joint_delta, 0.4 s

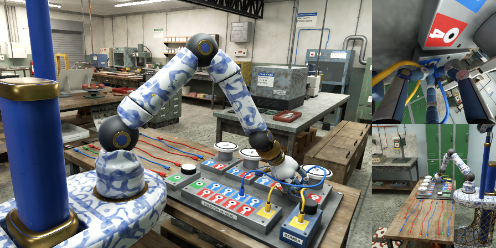R joints 28 40 -15 112 -38 -18 17, 526 -376 920, 56 -38 -73, 77 -7 63, 7, tips 0 -9 143, 9 11 146, -11 -2 144. Torso joints 570. Base. Camera -373 -605 1363, 74 62 -26, 64 -76 3

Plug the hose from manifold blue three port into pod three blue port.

R508498510498491510505493t500504498i486488490m513497493 B500500500
